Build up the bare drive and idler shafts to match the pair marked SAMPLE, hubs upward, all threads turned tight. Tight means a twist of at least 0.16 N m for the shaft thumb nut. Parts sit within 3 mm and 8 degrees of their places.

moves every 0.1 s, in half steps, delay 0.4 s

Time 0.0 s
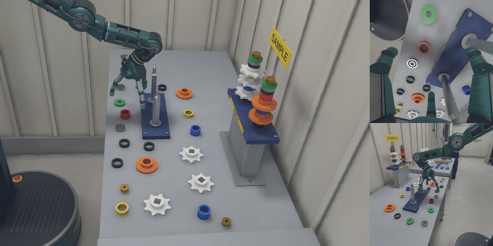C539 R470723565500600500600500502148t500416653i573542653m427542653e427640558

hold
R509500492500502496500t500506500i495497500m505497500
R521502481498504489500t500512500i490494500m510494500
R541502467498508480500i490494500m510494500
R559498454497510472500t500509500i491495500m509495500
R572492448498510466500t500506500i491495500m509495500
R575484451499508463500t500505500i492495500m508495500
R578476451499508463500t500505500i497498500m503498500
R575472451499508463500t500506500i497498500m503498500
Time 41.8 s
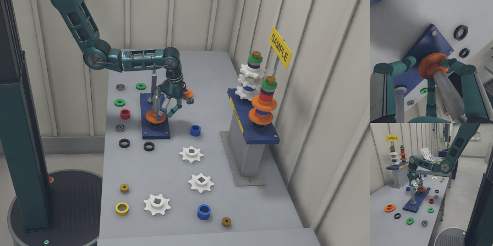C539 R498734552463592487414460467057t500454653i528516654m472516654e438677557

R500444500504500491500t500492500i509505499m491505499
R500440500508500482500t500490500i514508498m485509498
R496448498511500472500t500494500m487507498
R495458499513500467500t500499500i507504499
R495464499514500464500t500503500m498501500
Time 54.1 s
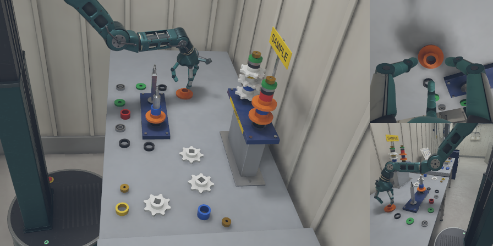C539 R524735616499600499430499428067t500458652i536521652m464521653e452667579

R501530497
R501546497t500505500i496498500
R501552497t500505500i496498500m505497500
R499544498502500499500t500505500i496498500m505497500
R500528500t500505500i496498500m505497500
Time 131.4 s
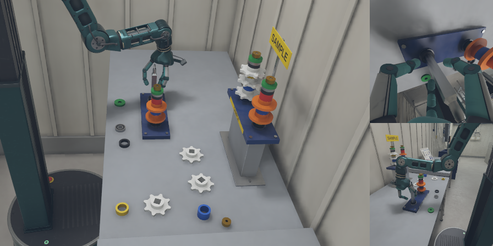C539 R492723594484594470455465418064t500461653i535520653m465520653e433668571

R498452497530500484500
R496428498518500492500
R492408502506496499500
R471410515500486500500
R446430527498476501500m501500500
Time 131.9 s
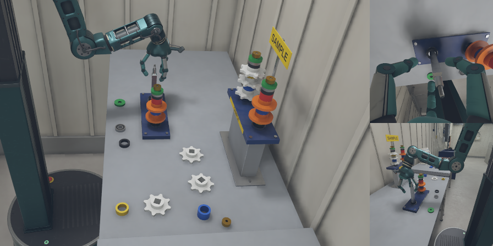C539 R491712594499600497452497412067t500459653i536521652m464521652e422671563

R423456539498468501500
R407476548499462503500
R399490553499460503500
R397494554501462502500
R399496553501462502500
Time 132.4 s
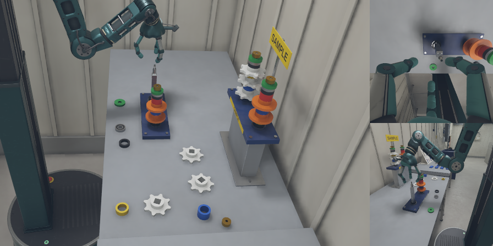C539 R479692600501600500470500405067t500459653i536521652m464521652e423671565

R399498553499462503500
R402500554499462503500
R405500552501464502500
R424498540501472502500
R449498528501482502500
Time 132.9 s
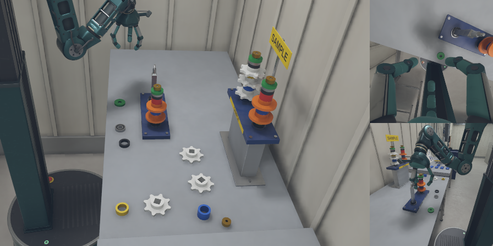C539 R455690612500600500501500400067t500459653i536521652m464521652e413673564

R476500514501490502500
R491502505
hold
hold
hold
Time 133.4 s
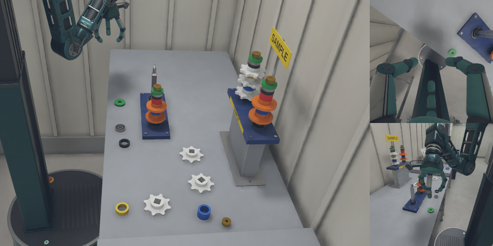C539 R438690622501600500523500403067t500459653i536521652m464521652e410673564

B500500497
B500500491
B500500483
B500500476
B500500470
B500500464
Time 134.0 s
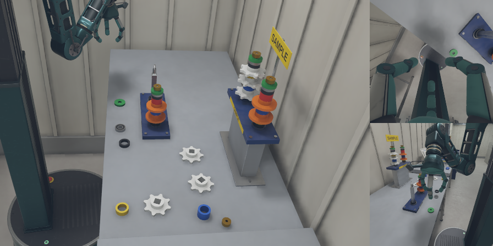C539 R438690621500600500523500403067t500459653i536521652m464521652e410673563

R502500499 B500500458
B500500452
B500500447
B500500442
B500500436
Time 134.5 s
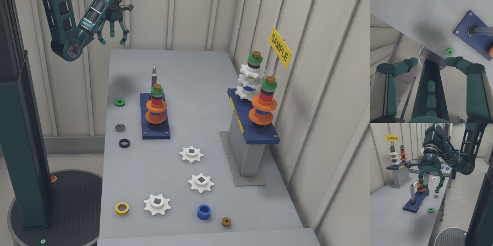C539 R446690615500600500511500401067t500459653i536521652m464521652e411673561

B500500431
B499500428
B499500425
B500500421
R499500498500502500500 B500500417
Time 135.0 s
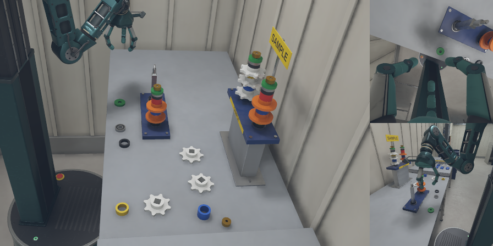C539 R457690602500600500491500400067t500459653i536521652m464521652e412673555

B500500416
B500500414
R500498500 B500500413
B499500413
B499500412
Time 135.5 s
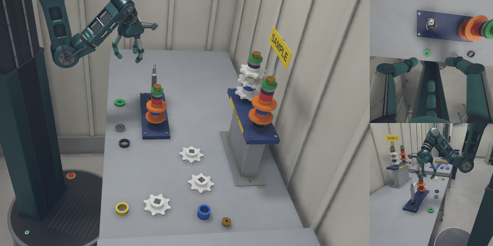C539 R468690578500600500460500408067t500459653i536521652m464521652e411673548

B500500412
B500500413
B500500415
B499500417
B500500419
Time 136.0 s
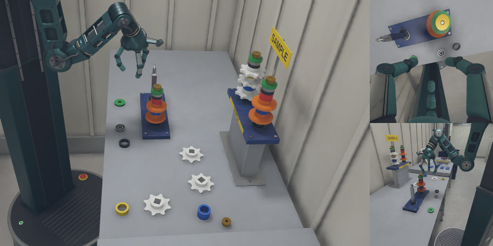C539 R471690554500600500435500424067t500459653i536521652m464521652e408673541

B500500422
B500500426
B499500430
B500499434
B500499439
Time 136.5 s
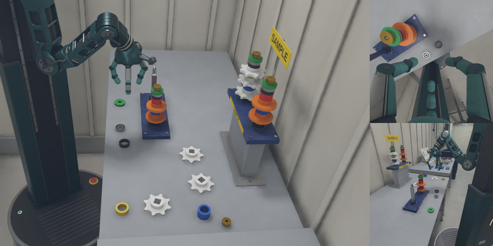C539 R467690528500600500415500447067t500459653i536521652m464521652e403673535

B500499444
B499499450
R501500502 B500499456
B500499462
B500499468
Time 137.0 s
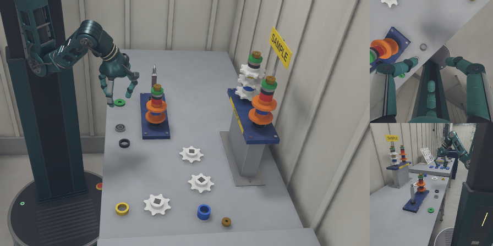C539 R458690510500600500405500469067t500459653i536521652m464521652e398673532

R500500500500498500500 B499499474
B500499480
B500499487
R501500502
B504499499
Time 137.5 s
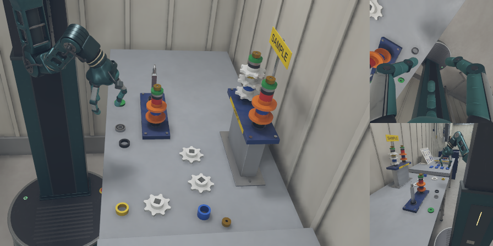C539 R451690500500600500401500483067t500459653i536521652m464521652e395673531

B515499500
B528499502
R501502490 B540500507
B550500509
B558501508
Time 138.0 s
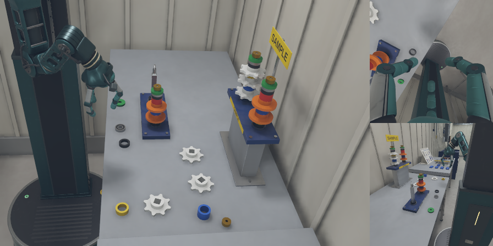C539 R449690497500600500401500486067t500459653i536521652m464521652e394673529

B563501507
B565501506
B565501504
B563501504
B557501503
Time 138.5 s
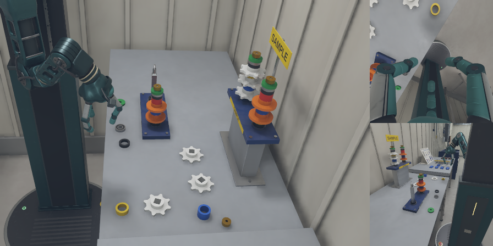C539 R453690472500600500401500486067t500459653i536521652m464521652e398673502

B549501502
B539501501
B527501501
B514501500
B504501501
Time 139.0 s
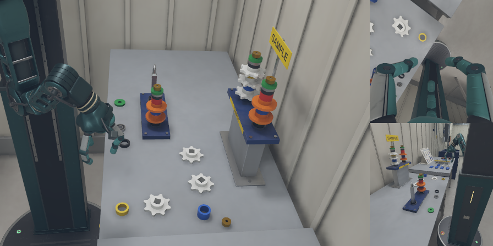C539 R457690440500600501401500485067t500459653i536521652m464521652e402673471

B499501507
B499501517
B500501528
B500501537
B500501546
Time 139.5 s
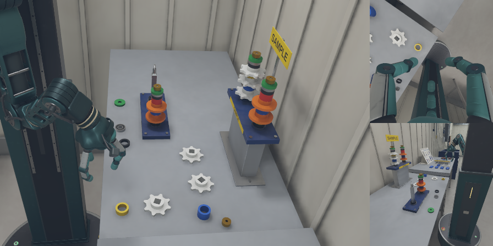C539 R459690431500600500401500485067t500459653i536521652m464521652e404673464

R501500502 B500501554
R500500504 B500501562
B500501568
B500501573
B500501577
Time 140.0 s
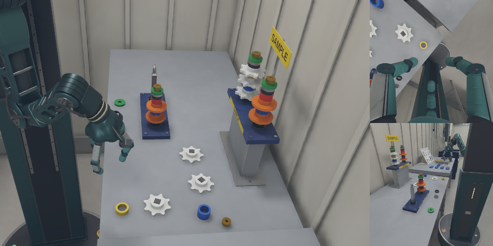C539 R466690440500600500404500472067t500459653i536521652m464521652e407673465

B500501581
B500501584
B500501584
B500501583
B500501583
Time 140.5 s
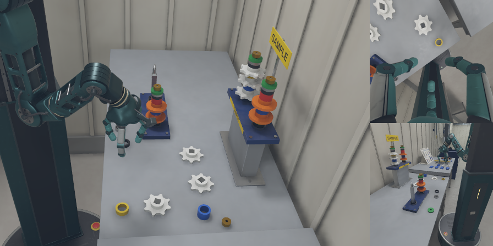C539 R476690460500600500414500448067t500459653i536521652m464521652e413673469

R500500500 B499501581
B499501577
B500501572
B500502566
B499502559
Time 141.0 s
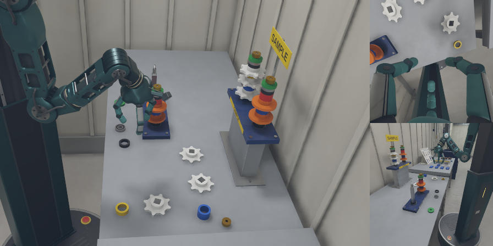C539 R481690485500600500434500425067t500459653i536521652m464521652e417673474

B499502553
B500502545
B500502536
B499502526
R501500497 B499502517
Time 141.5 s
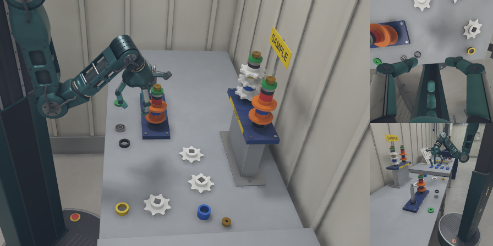C539 R479690505500600500454500411067t500459653i536521652m464521652e420673480

hold
hold
hold
R505502485500506500500t500502500i498499500m502499500 B500500500
R514504469500514500500t500503499i496498499m504498499
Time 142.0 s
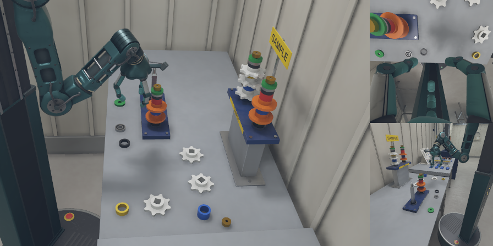C539 R476690514500600500464500407067t500459653i536521652m464521652e421673482

R523506449500524500500t500509498i490494498m510494498
R530510433500532500500t500502500i498499500m502499500
R534512424499536498500t500498501i501501501m498501501
R534510424499536498500
R534510424498536501500
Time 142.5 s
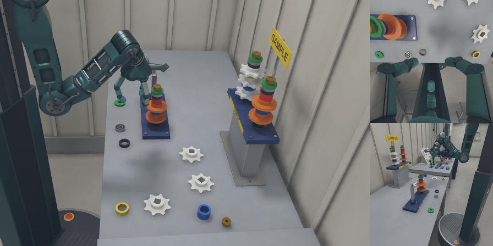C539 R478690510500600500458500409062t500461652i534520652m466519652e420673481

R536510423498536501500
R536510423497536499500
R534512424499536498500
R534512424499536498500
R534510424497534499500
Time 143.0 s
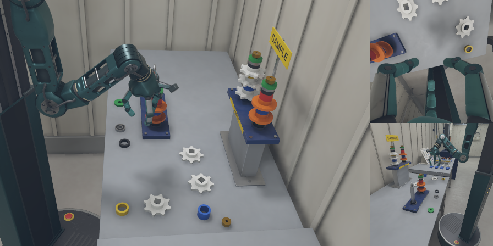C539 R488694488499600501429500430061t500461653i533519652m466519653e421673479

R534510424497534499500
R534510424499536498500
R533510427500536500500
R531510431498532501500
R524508446497524499500
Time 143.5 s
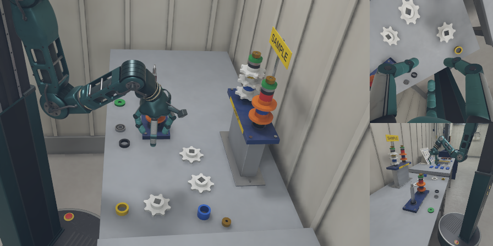C539 R496696469500600500412500453061t500461653i533519652m466519653e427672476

R516504465499516498500
R508502482499510498500
hold
hold
hold
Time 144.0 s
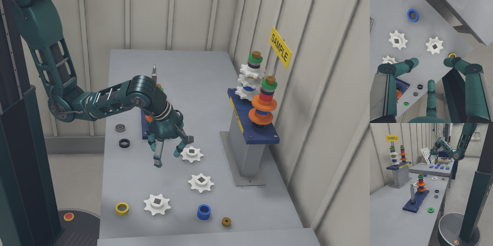C539 R504699452500600501402500479062t500461653i533519652m466519653e433671472

hold
hold
R500502500
R500512500e502512499
R500526500e502528499
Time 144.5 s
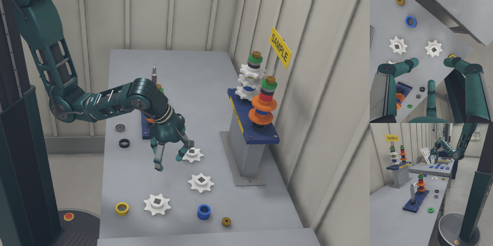C539 R504699451500600500402500482062t500461653i533519652m466519653e433671472

R500538500e502540499
R500548500e498544501
R500556500e497544502
R500550500e498544501
R500542500e500544500
R500542500e500544500
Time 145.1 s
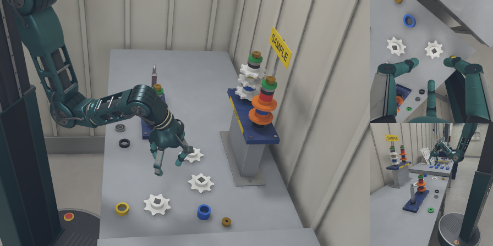C539 R504709451500600500402500482062t500461653i533519652m466519653e433678472

R500544500e500544500
R500544500e502544499
R500542500e502544499
R501544502e502544499
R501544502e500544500
